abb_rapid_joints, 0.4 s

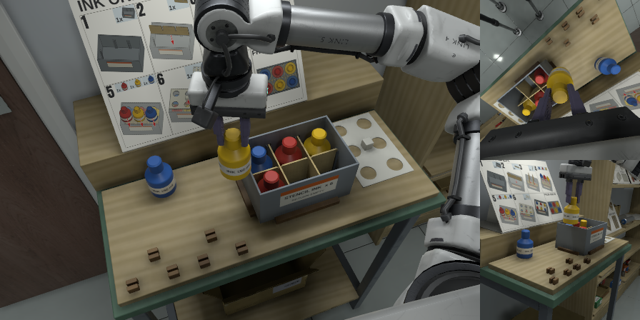R joints 39 108 -69 113 -66 101 -82, 617 155 231, 0 0 -100, 30 95 0, 29. Torso joints 591. Camera 199 205 716, 60 -9 -79, -20 -98 -5
MoveAbsJ [38.7,107.7,-69.5,113.4,-65.5,100.6,-82.2], vmax, fine, tool0;
g_MoveTo 29.1;
Set_torso [590.9];

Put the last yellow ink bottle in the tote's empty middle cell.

MoveAbsJ [54.1,107.2,-65.5,118.1,-63.0,102.2,-91.7], vmax, fine, tool0;
g_MoveTo 0.0;
Set_torso [589.3];
